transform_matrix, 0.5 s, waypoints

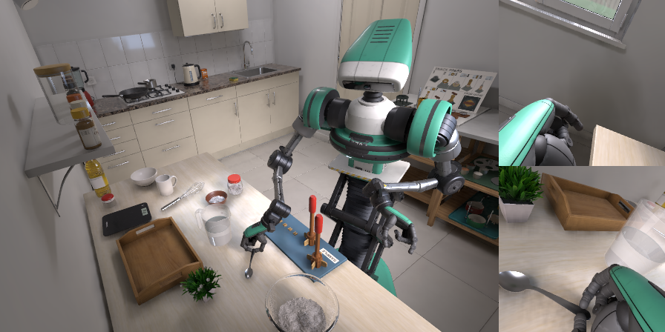R 521 -207 13, 18 10 -98, 50 -87 1, 1, tips 18 34 106, 19 56 108, 6 43 69, -10 41 61, -22 40 56. L 296 239 141, 79 22 -57, 27 -96 -1, 38, tips 15 -10 124, 15 -83 125, 6 -43 74, -10 -40 66, -21 -39 60. Base. Camera 1071 366 855, -62 -61 -49, -67 74 -8
right matrix: 0.849 0.496 0.183 0.521 0.487 -0.868 0.096 -0.207 0.206 0.008 -0.979 0.013; gripper: 0.001; thumb: 0.018 0.034 0.106; index: 0.019 0.056 0.108; middle: 0.006 0.043 0.069; ring: -0.010 0.041 0.061; little: -0.022 0.040 0.056
left matrix: 0.552 0.266 0.790 0.296 0.147 -0.964 0.222 0.239 0.821 -0.007 -0.571 0.141; gripper: 0.038; thumb: 0.015 -0.010 0.124; index: 0.015 -0.083 0.125; middle: 0.006 -0.043 0.074; ring: -0.010 -0.040 0.066; little: -0.021 -0.039 0.060
base: 0.000 0.000 0.000

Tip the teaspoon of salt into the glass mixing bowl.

right matrix: 0.845 0.501 0.187 0.521 0.491 -0.866 0.099 -0.207 0.212 0.009 -0.977 -0.006; gripper: 0.000; thumb: 0.019 0.037 0.104; index: 0.019 0.052 0.106; middle: 0.006 0.044 0.067; ring: -0.011 0.042 0.060; little: -0.022 0.041 0.054
left matrix: 0.552 0.266 0.790 0.296 0.147 -0.964 0.222 0.240 0.821 -0.007 -0.571 0.141; little: -0.021 -0.039 0.059
